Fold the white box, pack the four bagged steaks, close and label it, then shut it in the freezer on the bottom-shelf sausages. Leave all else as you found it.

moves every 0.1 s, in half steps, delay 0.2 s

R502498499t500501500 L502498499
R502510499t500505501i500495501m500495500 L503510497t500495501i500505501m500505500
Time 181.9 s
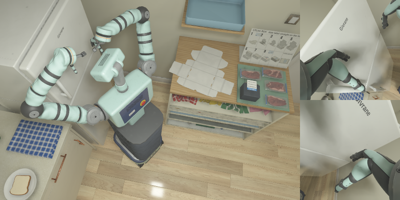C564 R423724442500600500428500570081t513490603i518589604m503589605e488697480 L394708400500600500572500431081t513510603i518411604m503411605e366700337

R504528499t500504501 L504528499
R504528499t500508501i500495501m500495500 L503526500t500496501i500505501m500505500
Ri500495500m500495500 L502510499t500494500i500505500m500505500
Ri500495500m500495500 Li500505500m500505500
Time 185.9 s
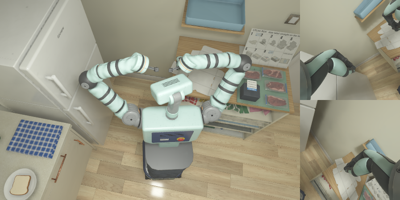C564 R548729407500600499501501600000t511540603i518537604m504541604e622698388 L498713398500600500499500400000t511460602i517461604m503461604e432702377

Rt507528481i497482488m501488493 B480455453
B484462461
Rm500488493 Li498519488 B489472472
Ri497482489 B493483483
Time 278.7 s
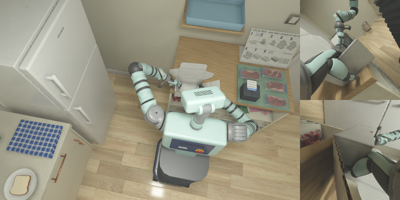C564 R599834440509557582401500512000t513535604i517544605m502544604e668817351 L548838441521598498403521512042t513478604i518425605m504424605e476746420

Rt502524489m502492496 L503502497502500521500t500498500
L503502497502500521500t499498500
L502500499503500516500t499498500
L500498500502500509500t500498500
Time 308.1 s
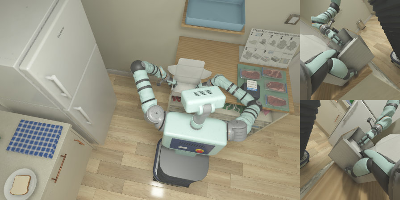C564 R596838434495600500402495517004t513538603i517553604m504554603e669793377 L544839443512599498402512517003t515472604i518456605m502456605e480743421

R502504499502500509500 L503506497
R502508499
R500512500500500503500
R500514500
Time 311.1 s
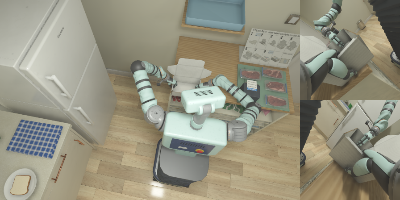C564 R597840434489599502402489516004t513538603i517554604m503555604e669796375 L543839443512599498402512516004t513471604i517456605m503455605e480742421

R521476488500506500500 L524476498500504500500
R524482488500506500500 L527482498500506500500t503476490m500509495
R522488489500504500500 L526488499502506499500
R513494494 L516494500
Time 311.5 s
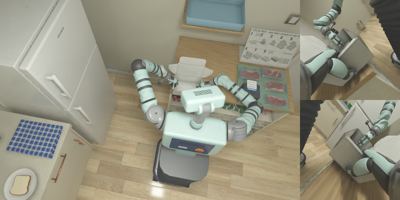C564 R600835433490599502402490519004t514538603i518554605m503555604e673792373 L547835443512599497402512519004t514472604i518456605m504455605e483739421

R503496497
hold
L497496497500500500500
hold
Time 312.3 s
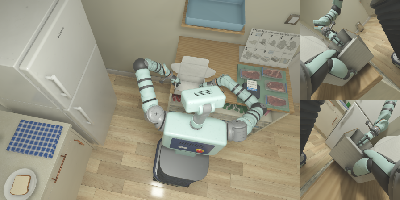C564 R602834432490599502403490520004t514538603i518554605m503555604e674792372 L549834444512599497403512521004t514472604i518456605m503455605e485739421

hold
hold
B500497501
B501488505
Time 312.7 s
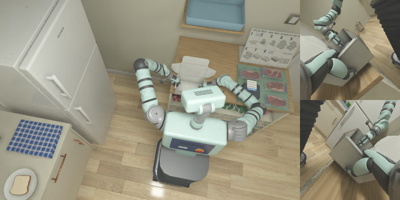C564 R602834432490599502403490520004t514538603i518554605m503555604e674792372 L550834444512599497403512521004t514472604i518456605m503455605e485739421

Lt502476490 B502476511
B502464517
Rt502520489m501497499 B503454521
B504446524
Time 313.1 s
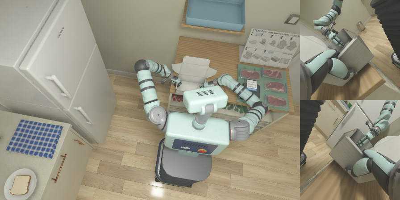C564 R607834433491600502402490517004t514538603i518554605m503555604e683792374 L554834443512599498402513518004t513472604i518456605m503455605e492739418

B505441527
B505439528
B505439528
L499498498 B505442527
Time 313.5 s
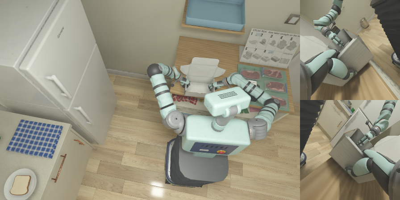C564 R626834434490599501401490509004t514538603i518554605m504555604e704792381 L572834439512599499401512510004t513472604i518456605m503455605e510739410

B504448524
B503457519
R492496496500500500500 B502467515
B501479510
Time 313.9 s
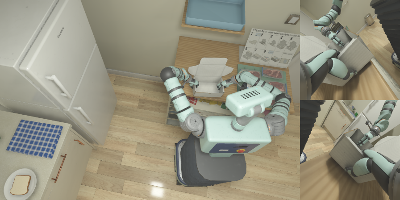C564 R641834436489599500401489502004t514538603i518554605m504555604e722792390 L588834438512599500401512502004t513472604i518456605m503455605e527739404

hold
hold
hold
hold
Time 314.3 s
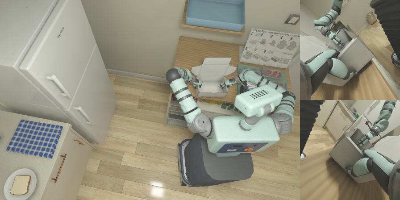C564 R644834437490599500401490500004t514538603i518554605m504555604e726792392 L590834437512599500401512501004t513472604i518456605m503455605e531739402

hold
hold
hold
hold
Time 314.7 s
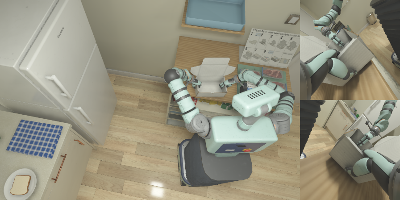C564 R644834437490599500401490500004t514538603i518554605m504555604e726792392 L590834437512599500401512501004t513472604i518456605m503455605e531739402

R496496498
hold
R500498497 L500498497
R500502497 L502502499
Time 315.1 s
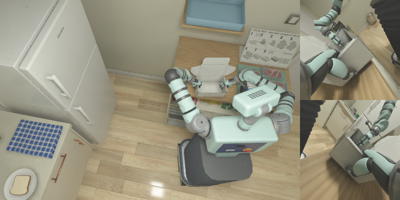C564 R643834437490599500401490500004t514538603i518554605m504555604e726792392 L590834437512599500401512501004t513472604i518456605m503455605e531739402

R502508499 L502508499
R500516500 L502514499
R499518498 L502518499
R499516498 L503516497
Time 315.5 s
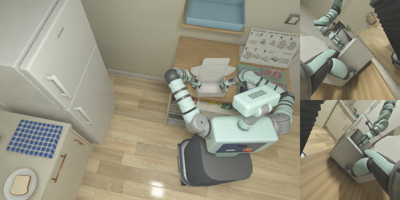C564 R644837437490599500401490500004t514538603i518555605m504556604e726794391 L590836438512599500401512501004t513472604i518456605m503455605e531741403

R499512498 L503510497
L503504497
hold
hold
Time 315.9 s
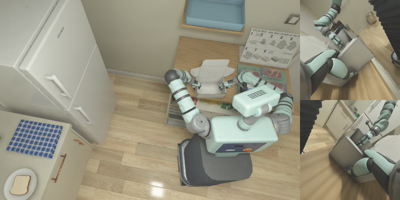C564 R644840437489599500401489500004t513538603i518554605m504555604e725795391 L590839438512599500401512501004t513472604i518456605m503455605e531743404

Rt502516492i499490497m500498500 Lt501481493i499511495m501506497
Rt501505498i500497499m500499500 Lt500493498i500504498m500502499
Rt500499500i500501500m500501500 Lt500501500i500499500m500499500
Rt500499500i500501500m500501500 L500500497t500501500
Rt500499500i500502500m500502500 Lt500501500i500498500m500498500
Rt500498500i500503500m500503500 Lt500501500i500497500m500497500
Rt500492500i500506500m500506500 Lt500505500i500492500m500492500
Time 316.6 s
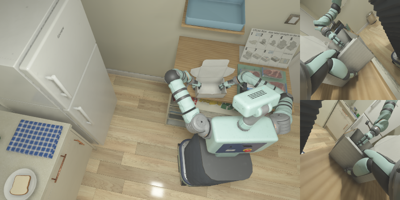C564 R644840437489599500401489500008t513536603i518556605m504556605e725795391 L590839438512599500401512501008t513475605i518455605m503454605e531744404

Rt500480500i500510500m500510500 Lt500510499i500487500m500487500
R500500497t500482501i500508501m499508501 Lt500513499i500485500m500486500
Ri500504501m499503501 Lt500507500
Ri500499500m499499500 Lt500502500m500494500
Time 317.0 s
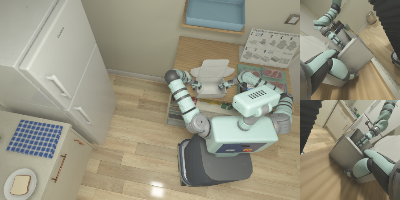C564 R644840437489599500401489500026t513525604i518563605m504564605e725795391 L590839438512599500401512501023t513481604i518446605m503445605e531744404

Ri500497500m500497500
hold
hold
hold
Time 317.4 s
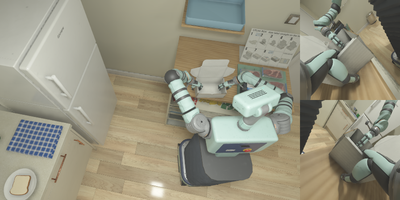C564 R644840437489599500401489500035t513516604i518563606m504563605e725795391 L590839438512599500401512501035t513485604i518437605m503437605e531744404

hold
hold
hold
L499496498
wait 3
R500496497 L500494497
R499488498 L500486497
R499466498 L497464497
R499440498500500503500 L495440494500498497500
R500418497501498504500 L492420491500496497500e478450471
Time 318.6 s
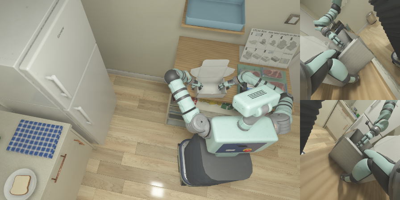C564 R643838437489599500401489500035t513516604i518563606m504563605e726793392 L590837438512599500401512501035t513485604i518437605m503437605e531741403

R502406496501500504500 L487408488499494498500e470446462
R515414487500510503500 L474414485499484498500e460452453
R531428481498522501500 L462430480499474498500e446464443
R542442478498530501500 L458444475500470500500e445472439
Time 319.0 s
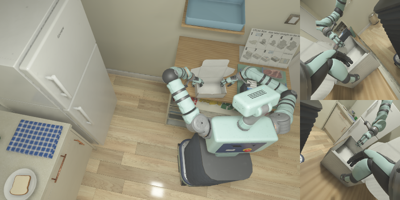C564 R644820437487599501401487501035t513516604i518563606m504563605e730784392 L588820436514599501401514496035t513485604i518437605m503437605e523729394

R547452476498534501500 L455454478500468500500e450476438
R553468476497536500500 L455472483499466498500e458490447
R556482479499536498500 L455490491499464498500
R556492479497536497500 L458500497502464499500
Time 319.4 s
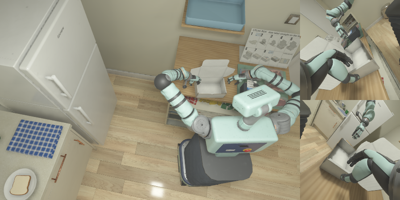C564 R654809432487599503404486525035t513516604i518563606m504563605e742774382 L578809431514599505405515472035t513485604i518437605m503437605e512724379

R556494479496534498500 L457504499502464499500
R556494479496534498500 L456506498502466499500
R556494479496536498500 L461506497502468499500
R554494480496536498500 L473502496500476500500
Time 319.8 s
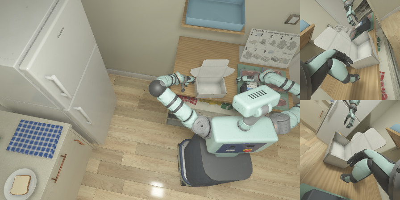C564 R667807428489599505415488550035t513516604i518563606m504563605e750765369 L568809431514599509417516447035t513485604i518437605m503437605e506724371

R554494480496534498500 L485498497500488500500
R557494481497536497500 L494498500500496500500
R558496479497536497500
R558498479496534498500
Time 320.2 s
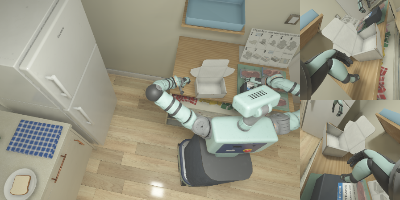C564 R679806424491600505432491572035t513516604i518563606m504563605e754754356 L563810431513598512426518436035t513485604i518437605m503437605e504725368

R561498479496534498500
R566500478497536497500
R570502477497536497500
R571502479496536498500
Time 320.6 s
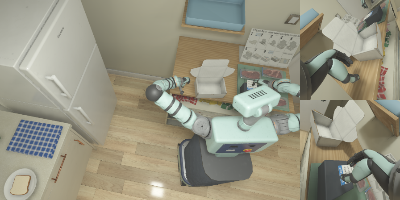C564 R693806420494600504454493588035t513516604i518563606m504563605e752739344 L563810431513598511426517436035t513485604i518437605m503437605e504725368

R570502480496536498500
R570504480497536497500
R574504479496534495500
R578508478495534497500
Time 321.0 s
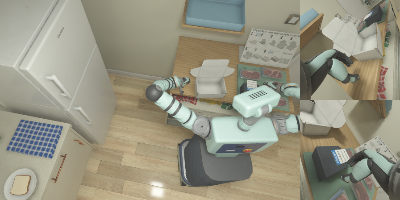C564 R709807416496600503480496598035t513516604i518563606m504563605e747727336 L563810431513598511426517436035t513485604i518437605m503437605e504725368

R581516475497532497500
R587524473497530497500
R591528475497528497500
R578526478497524497500
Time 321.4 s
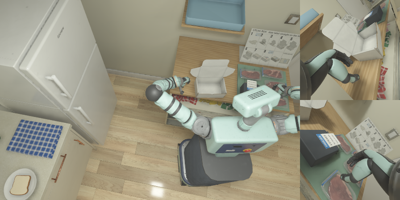C564 R727811412499600502505498600035t513516604i518563606m504563605e744722331 L563810431513598511426517436035t513485604i518437605m503437605e504725368

R558518482499518498500
R531508490
R507500496499502498500
hold
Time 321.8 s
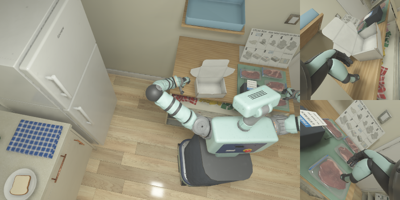C564 R743816408499600500521500598035t513516604i518563606m504563605e744723331 L563810431513598511425517436035t513485604i518437605m503437605e504725368

hold
hold
hold
hold
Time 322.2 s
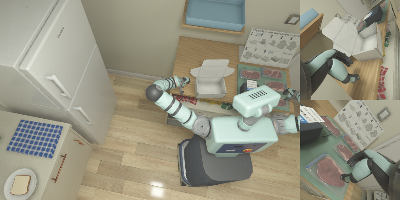C564 R743816408500600500521500598035t513516604i518563606m504563605e744723331 L563810431513598511425517436035t513485604i518437605m503437605e504725368

R499496498
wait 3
Rt499494501i500507500m500503500
Rt499479500i500523497m500516499
Rt498465494i500534492m500529496
Rt499462487i500538485m500541487
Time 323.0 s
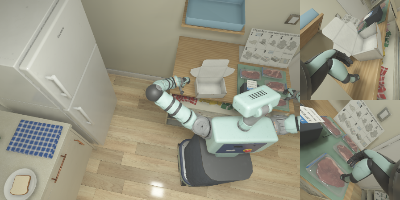C564 R743816408500600500521500598046t513510605i518570606m503567605e744723331 L563810431513598511425517436035t513485604i518437605m503437605e504725368

Rt500470484i500527486m500531488
Rt500484489i500516490
Rt501494494m500509494
Rt501498497
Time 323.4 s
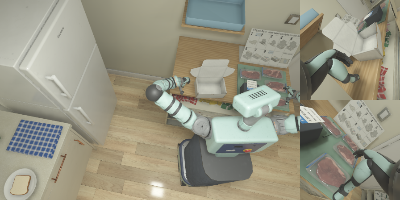C564 R743816408500600500521500598081t512471592i518608591m503606594e744723331 L563810431513598511426517436035t513485604i518437605m503437605e504725368

R499500498t501502501i500497502m500498502
R497520500502500499500t500504504i500495504m500495504
R496544501i500495504m500495504
R494564502503502497500t500504503i500496503m500495503
